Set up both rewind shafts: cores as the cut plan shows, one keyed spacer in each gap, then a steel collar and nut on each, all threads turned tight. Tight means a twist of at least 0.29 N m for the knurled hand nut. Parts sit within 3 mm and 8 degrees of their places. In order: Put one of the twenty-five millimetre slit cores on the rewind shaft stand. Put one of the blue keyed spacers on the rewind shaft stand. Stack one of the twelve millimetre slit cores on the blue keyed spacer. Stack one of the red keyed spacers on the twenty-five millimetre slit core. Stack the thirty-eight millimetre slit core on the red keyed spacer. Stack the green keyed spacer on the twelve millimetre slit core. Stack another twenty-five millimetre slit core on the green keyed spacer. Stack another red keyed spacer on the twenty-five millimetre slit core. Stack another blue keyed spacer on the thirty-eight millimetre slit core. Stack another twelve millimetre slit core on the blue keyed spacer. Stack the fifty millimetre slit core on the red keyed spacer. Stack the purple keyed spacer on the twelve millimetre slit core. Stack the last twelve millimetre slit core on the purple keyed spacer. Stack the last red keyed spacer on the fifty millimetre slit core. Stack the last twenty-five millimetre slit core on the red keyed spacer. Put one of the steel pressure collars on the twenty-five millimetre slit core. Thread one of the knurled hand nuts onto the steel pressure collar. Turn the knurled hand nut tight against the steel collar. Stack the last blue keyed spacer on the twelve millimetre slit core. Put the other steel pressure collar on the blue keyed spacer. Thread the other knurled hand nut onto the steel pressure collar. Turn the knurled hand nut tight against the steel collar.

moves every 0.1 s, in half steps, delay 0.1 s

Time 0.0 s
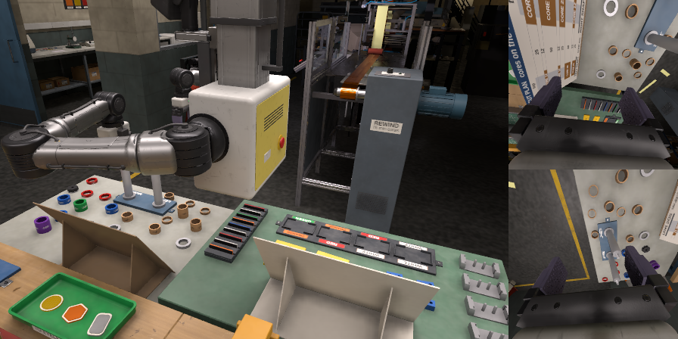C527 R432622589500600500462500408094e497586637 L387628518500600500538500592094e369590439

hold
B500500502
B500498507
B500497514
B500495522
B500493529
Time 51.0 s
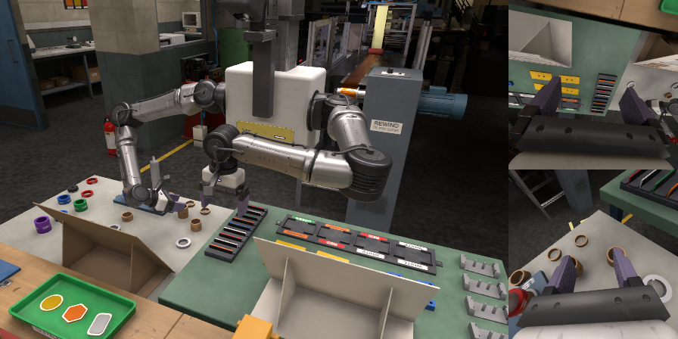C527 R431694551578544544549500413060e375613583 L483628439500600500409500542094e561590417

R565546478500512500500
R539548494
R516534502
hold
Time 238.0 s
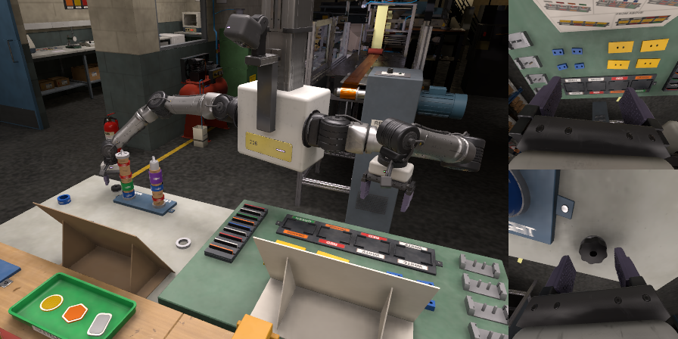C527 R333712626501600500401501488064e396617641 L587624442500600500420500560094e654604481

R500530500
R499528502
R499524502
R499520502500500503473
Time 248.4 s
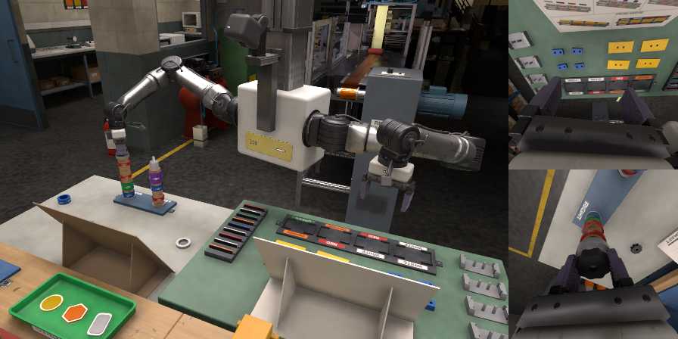C527 R357660602500600500535500406046e410580654 L587624442500600500420500560094e654604481

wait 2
R499500502500548500500e500502500
R499500502500594500500
R500500500500618500500
R500500500500620500500
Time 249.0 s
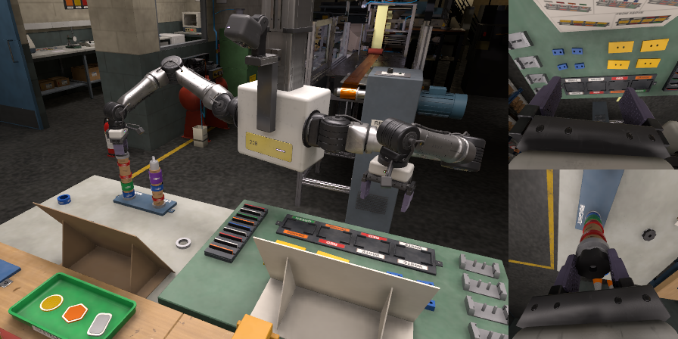C527 R357660602500600500494500400046e410580654 L587624442500600500420500560094e654604481

R500500500500620500500
R500500500500620500500
R500500500500620500500
R498500499500620500500
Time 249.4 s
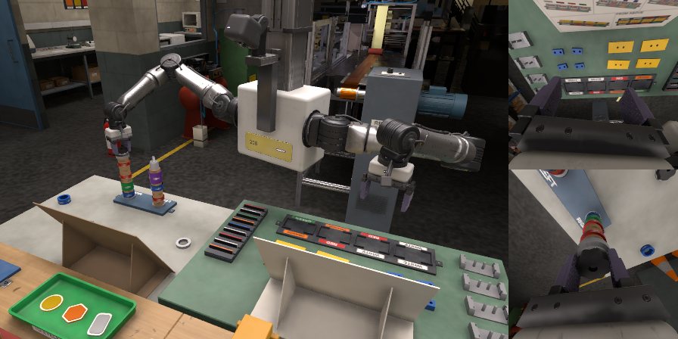C527 R357660603500600500421500438046e410577653 L587624442500600500420500560094e654604481

R498500499500620500500e498494496
R498500499500620500500
R498500499500620500500
R498500499500620500500
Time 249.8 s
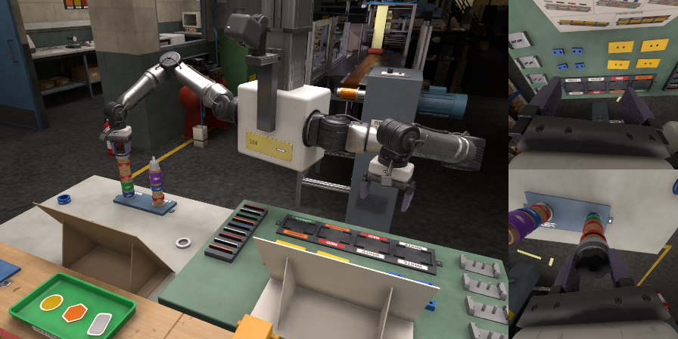C527 R357660603500600500402500518046e410575651 L587624443500600500420500560094e654604481

R497500498500620500500
R497500498499618502500
R496500499499620502500
R496500499499620502500
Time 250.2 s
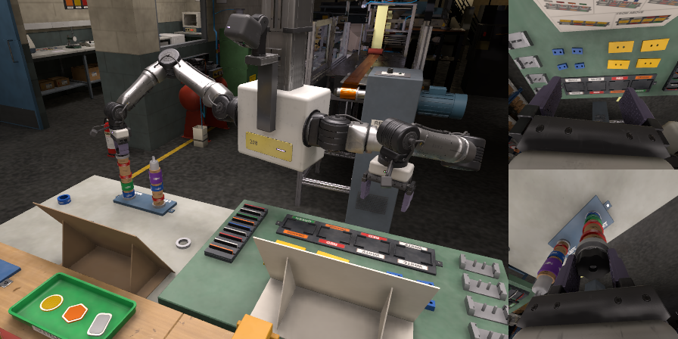C527 R357660603500600500448500585046e409572649 L587624443500600500420500560094e654604481

R496500499499620502500
R496500499499620502500
R496500499499620502500
R496500499499620502500
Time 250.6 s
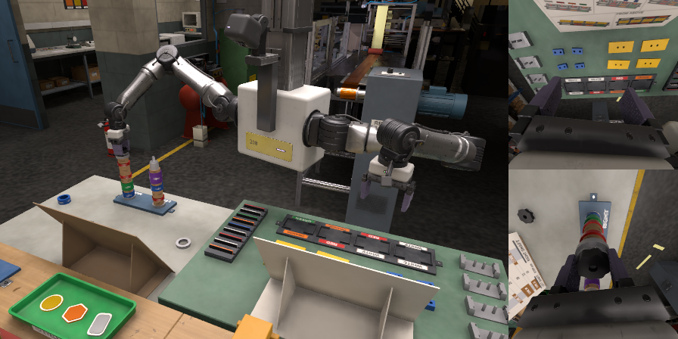C527 R357660602500600500530500595046e409568645 L587624442500600500420500560094e654604481

R496500499499620502500
R496500502499618502500
R496500502499620502500
R496500502500620500500
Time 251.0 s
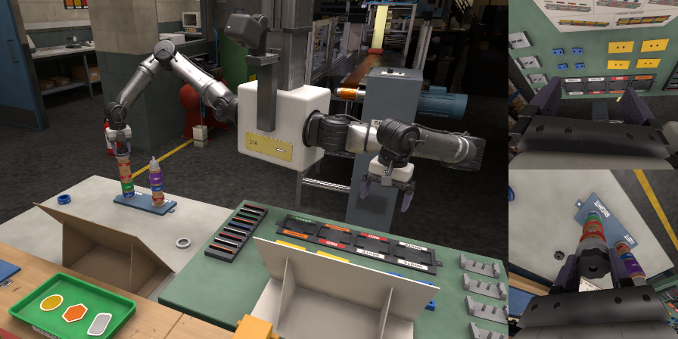C527 R357660602500600500591500542046e408562640 L587624442500600500420500560094e654604481

R497500500502620501500
R497500500502612501511e493474458
R497500500500574500500
hold
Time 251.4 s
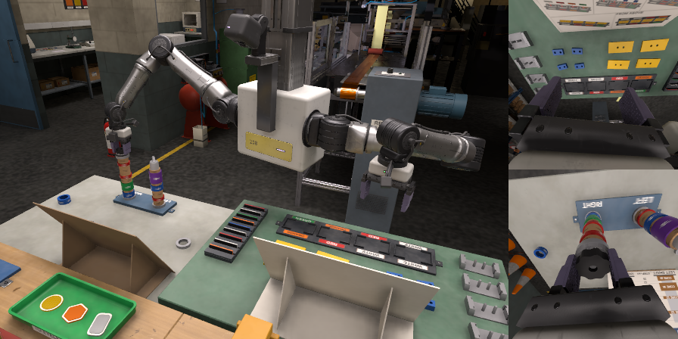C527 R357660602500600500593500463047e406556631 L587624442500600500420500560094e654604481

hold
R502500501502492501500
R502500501502452501500
R500500500500410500500
